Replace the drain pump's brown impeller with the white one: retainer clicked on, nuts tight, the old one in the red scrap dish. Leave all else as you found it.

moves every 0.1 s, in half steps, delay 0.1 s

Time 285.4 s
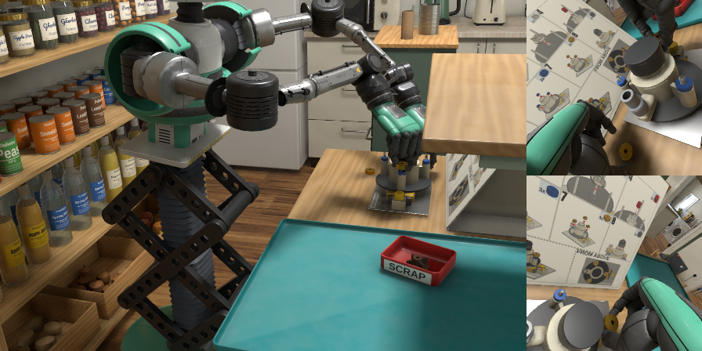C523 R569614529500600500563500423010t514529624i515563625m507545563r490543556l478542551e490563490 L589627565500600499445501583030t515484624i515422625m507456574r490460567l479461560e541549657

R500500502500496502500t499500500i500501500
Rt500499500i500501500
R500498502500494500500t500498500i500501500
R500498500500468500500t500497500i500501500
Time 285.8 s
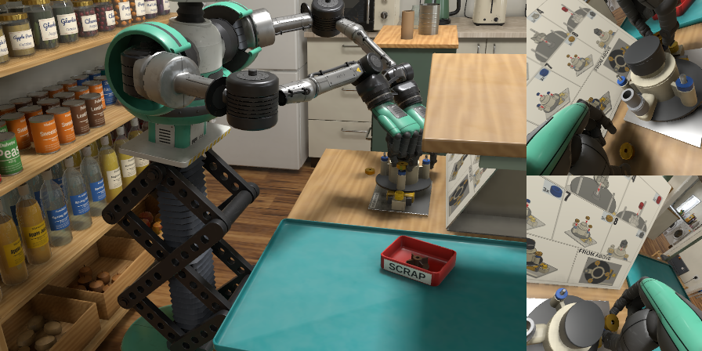C523 R569614530500600500566500425013t514527624i515566625m507545563r490543556l478542551e490563489 L589627565500600499445501583030t515484624i515422625m507456574r490460567l479461560e541549657

R500500500500440500500t500498500i500501500
R500500498500424500500i500502500m500500501r500500501l500500501e454494452
R495498495500426500500t501500500m500499506r500500503l501498503
R474496481500452500500m500498507r500499503l501497504
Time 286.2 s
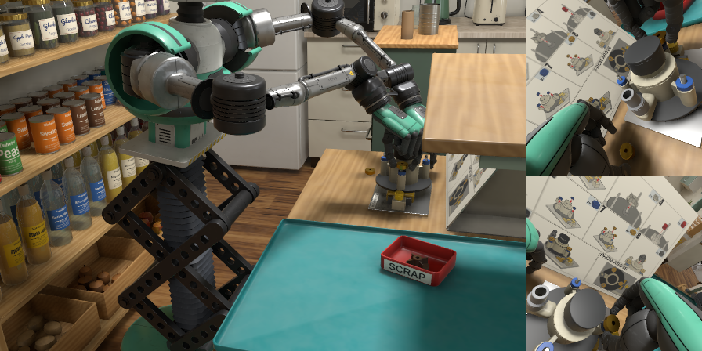C523 R569614529500600499593500462015t514526624i515567625m507544565r490543558l478541552e482562481 L589627565500600499445501583030t515484624i515422625m507456574r490460567l479461560e541549657

R462498467502480498500r500497504l500499502
R501498462m500499503r500498504l500499503
R546498472m500500502r500498503l500500502
R545500508m500501503r500500502e533494524
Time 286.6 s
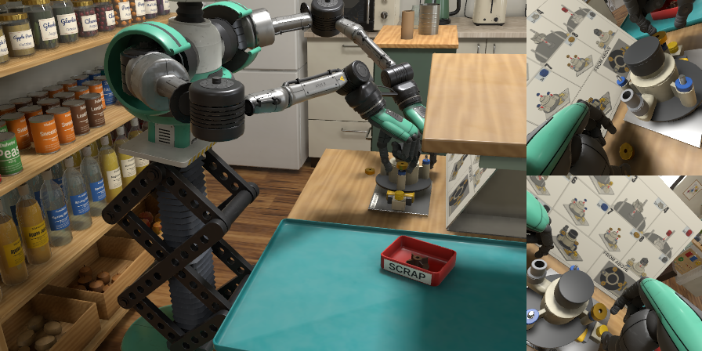C523 R569613523501600500596499471015t514526624i515568625m507542571r490540563l478539556e477563477 L589626565500600499445501583030t515484624i515422625m507456574r490460567l479461560e541549657

R521500541m500501503r500500502l501500502
R516498552r500500502
R519498555t506500501r500500502
R487498553t514503501l500500502
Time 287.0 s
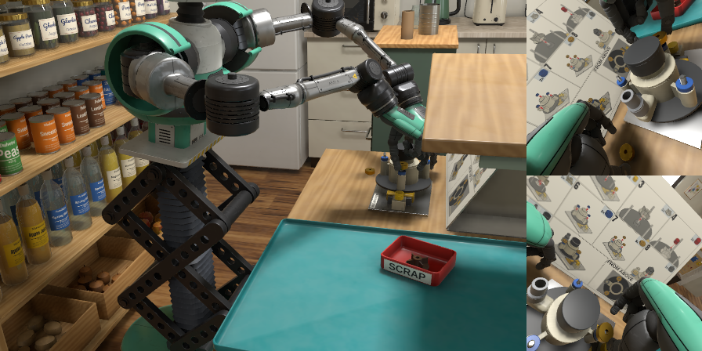C523 R573614530500600500596500471024t503517624i515568625m507543573r490540565l479539558e483562482 L589626564500600500445501584030t515484624i515422625m507456574r490460567l479461560e541549657

R455498539t517510501
R458500495t507507500l500500501
R479500459t499502500
R480500447t497500500e465492471
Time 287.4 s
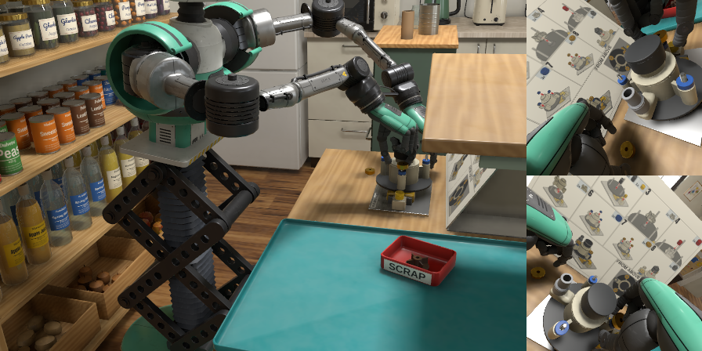C523 R567613532501600500596499471016t518527625i516571626m507543574r490540565l479539560e480563479 L589627566500600499445501583030t515484624i515422625m507456574r490460567l479461560e541549657

R476502447t497499500
R509500459
R550498474
R547500508r500500501
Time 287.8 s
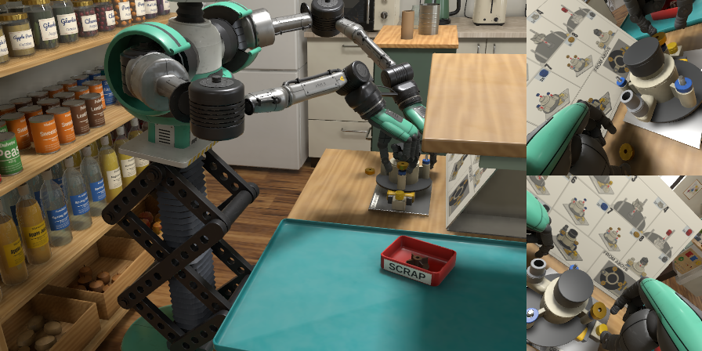C523 R569613523501600500596500471015t515526625i515568625m507543574r490540565l479539560e477562477 L589626565500600499445501583030t515484624i515422625m507456574r490460567l479461560e541549657

R521502539
R516500552
R517498555t505500500
R490498549t512505500e514494514
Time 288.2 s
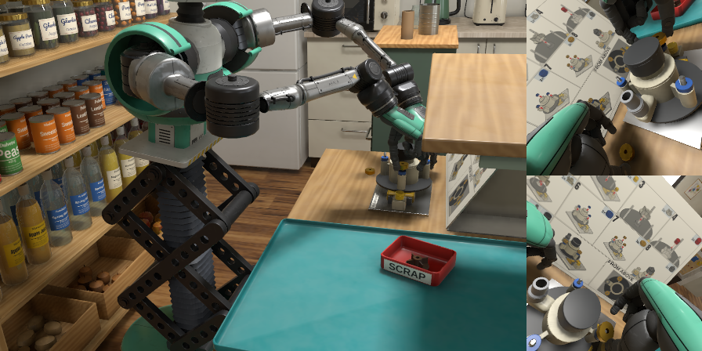C523 R573614531500600500596500471025t506516625i515568625m507543574r490540566l479539560e483563482 L589626564500600500445501584030t515484624i515422625m507456574r490460567l479461560e541549657

R455500535t513511499
R456500495t504505499
R479500461t499501500
R483498445
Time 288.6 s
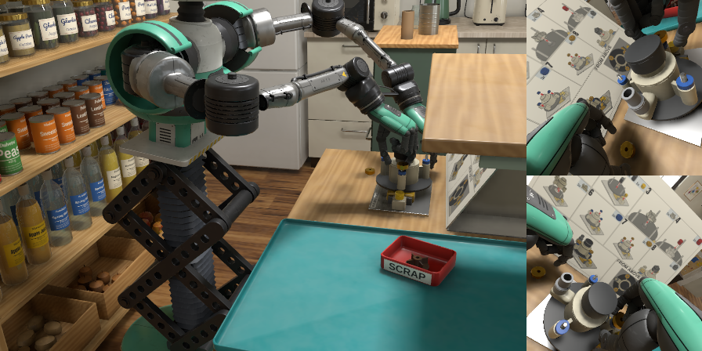C523 R567613533501600500596499471016t517526624i516571626m507543574r490540566l479539560e480562479 L589627566500600499445501583030t515484624i515422625m507456574r490460567l479461560e541549657

R471500446t498499500
R474500468i499494499
Ri500498499
hold
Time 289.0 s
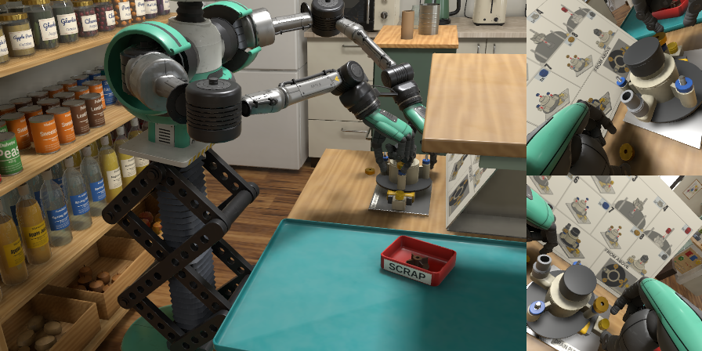C523 R562613525501600500596499471015t516525624i515568625m507543574r490540566l479539560e474562475 L589626565500600499445501583030t515484624i515422625m507456574r490460567l479461560e541548657

Ri500501500m499500501
hold
hold
hold
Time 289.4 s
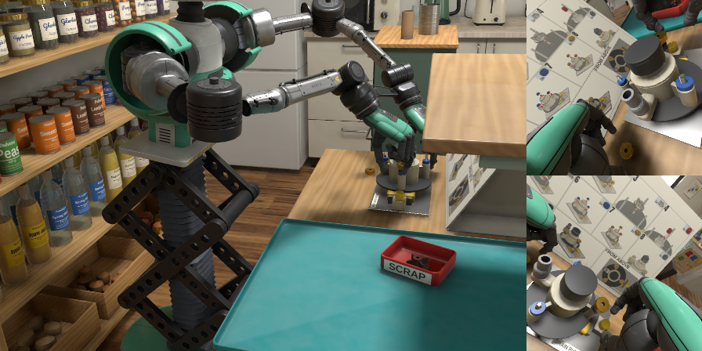C523 R563614525500600500596500471016t516525624i515568625m506543574r490540566l479539560e474562475 L589627565500600499445501583030t515484624i515422625m507456574r490460567l479461560e541548657

R498498498
hold
hold
hold
R535500490e519494512
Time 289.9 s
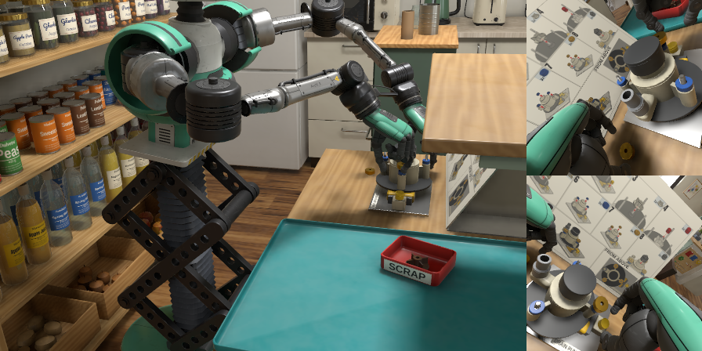C523 R563613525500600500596500471016t516525624i515568625m506543574r490540566l479539560e474562475 L589627565500600499445501583030t515484624i515422625m507456574r490460567l479461560e541548657

R564500486
R551500508
R519500539
R514498552
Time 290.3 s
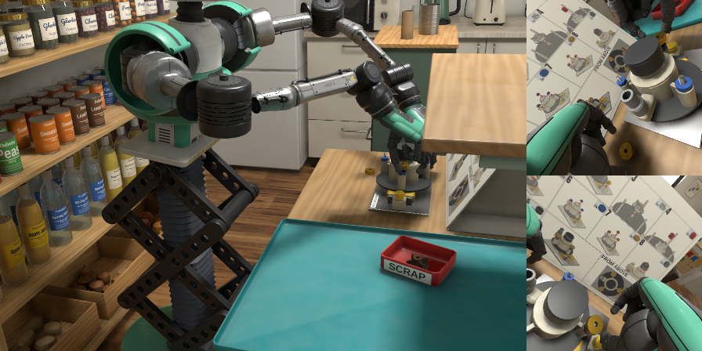C523 R572614525500600500596500471016t513525624i515568625m506543574r490540566l479539560e480562479 L589627565500600500445501583030t515484624i515422625m507456574r490460567l479461560e541548657

R519498555
R490498549t511505501
R456500533t511512500e488494486
R456502495500500500500t504506500
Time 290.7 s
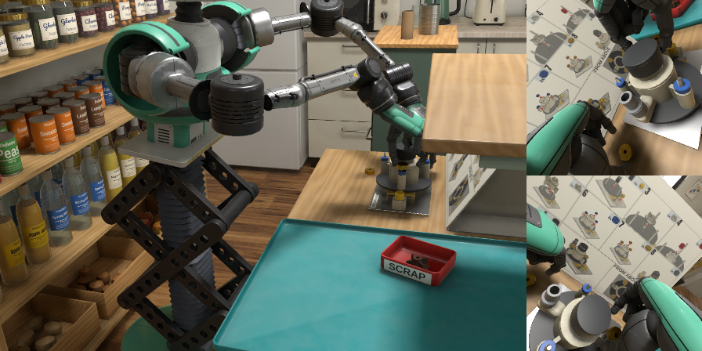C523 R571614535500600500596500471018t515523625i515568625m506543574r490540566l479539560e483562482 L589627565500600499445501583030t515484624i515422625m507456574r490460567l479461560e541549657

R479498461t499501500
R482496447
R476500447
R509500459t499499500i500494500
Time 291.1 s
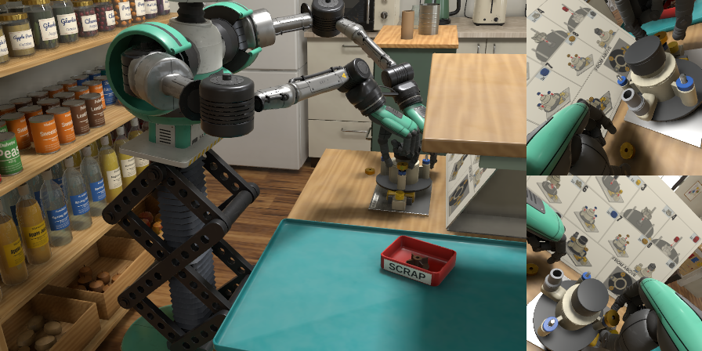C523 R565614528500600500596500471016t516526625i515572626m506543574r490540566l479539560e476562476 L589627565500600499445501583030t515484624i515422625m507456574r490460567l479461560e541549657

R550498474i500497500
R547500508i500499500
R521502539e529496524
R516500552e533494528
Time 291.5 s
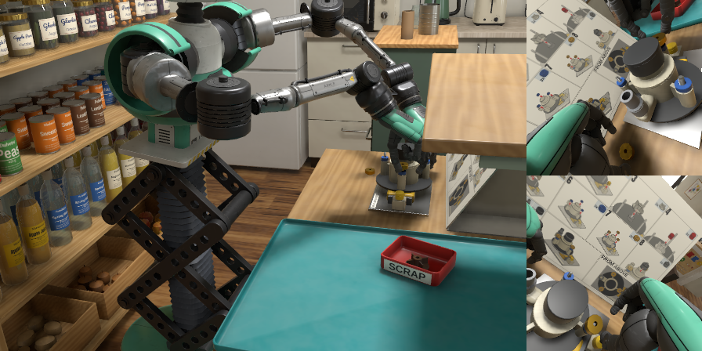C523 R572614525500600500596500471015t513525624i515568626m506543574r490540566l479539560e480562479 L589627565500600499445501583030t515484624i515422625m507456574r490460567l479461560e541549657

R517498555
R488498549t512506500
R456500533t512512499
R458502495t504505499
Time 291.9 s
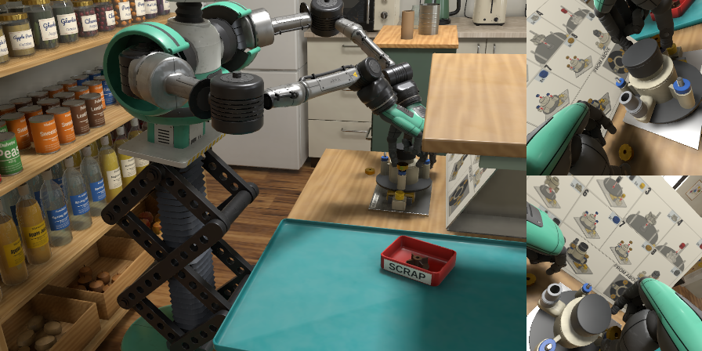C523 R570614534500600500596500471017t516524625i515568626m506543574r490540566l479539560e483562481 L589627565500600499445501583030t515484624i515422625m507456574r490460567l479461560e541549657

R479498461t499500500
R482498447
R476502447t498499500e463492471
R509502459i499494499
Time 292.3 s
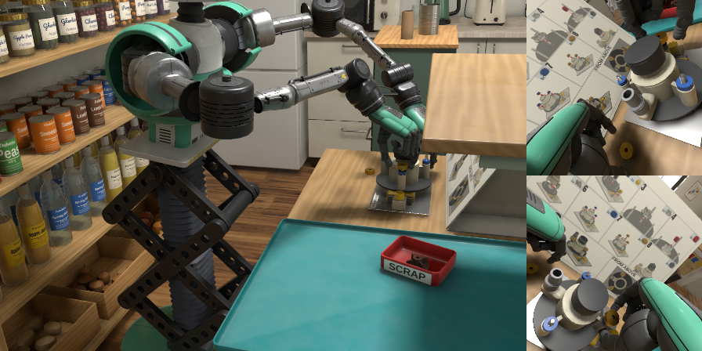C523 R565614528501600500596500471017t516526624i515572626m506543574r490540566l479539560e476562476 L589627565500600499445501583030t515484624i515422625m507456574r490460567l479461560e541549657

R550498474i500497499
R547498508i500499500
R521500539
R516498552
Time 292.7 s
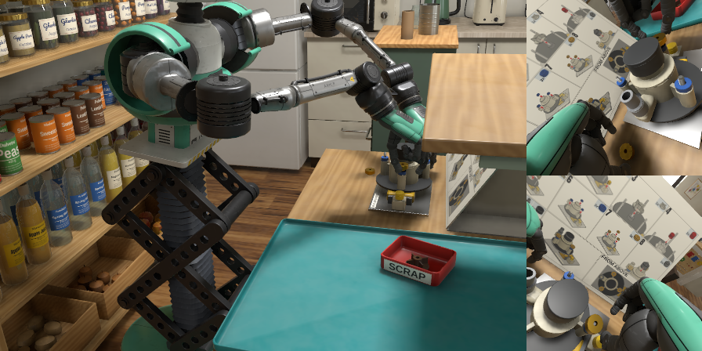C523 R572614525500600500596500471015t513525624i515568625m506543574r490540566l479539560e480562479 L589627565500600499445501583030t515484624i515422625m507456574r490460567l479461560e541549657

R517498555
R490498551t511505501
R455500535t512511500e487494488
R456502495t504506500
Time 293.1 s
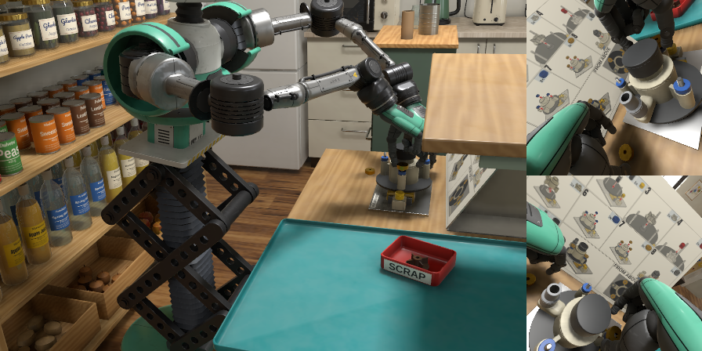C523 R570614535500600500596500471018t515523625i515568626m506543574r490540566l479539560e483562482 L589627565500600499445501583030t515484624i515422625m507456574r490460567l479461560e541549657

R479498459t499501500
R482500447
R472502448
R476500469i499494499
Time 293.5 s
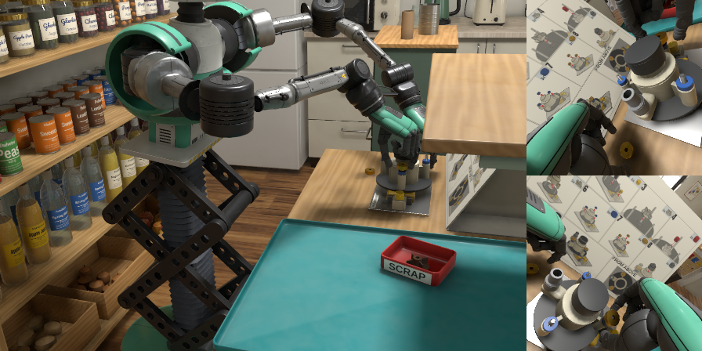C523 R565614528500600500596500471017t516526625i515572626m506543574r490540566l479539560e476562476 L589627565500600499445501583030t515484624i515422625m507456574r490460567l479461560e541549657

R489498489
Ri500499500
R500500502
R506500499
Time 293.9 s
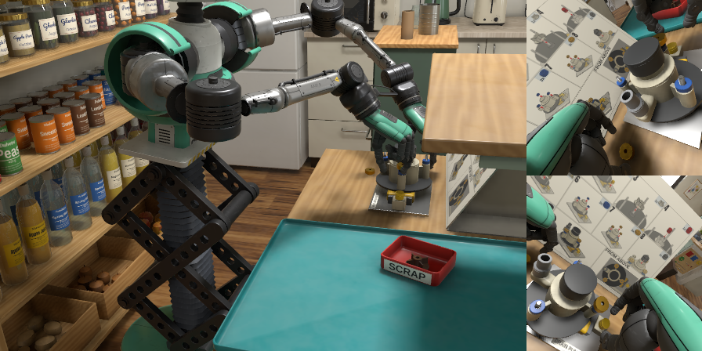C523 R563614525500600500596500471015t516526625i515568626m506543574r490540566l479539560e474562475 L589627565500600499445501583030t515484624i515422625m507456574r490460567l479461560e541549657

R534498488
R561498483
R547500508e535496527
R519502539e529494524
